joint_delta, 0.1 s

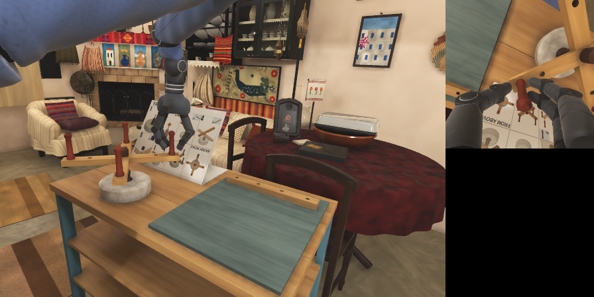R joints 115 12 -109 103 -69 22 58, 697 104 172, -2 4 -100, -54 84 5, 30, tips 0 -27 176, 15 26 178, -15 26 178. Torso joints 633. Base. Camera 188 -628 446, 69 66 -31, 70 -71 5

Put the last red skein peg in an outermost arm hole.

R522502506497493524497501t500500500i500500500m500500500 B500500500
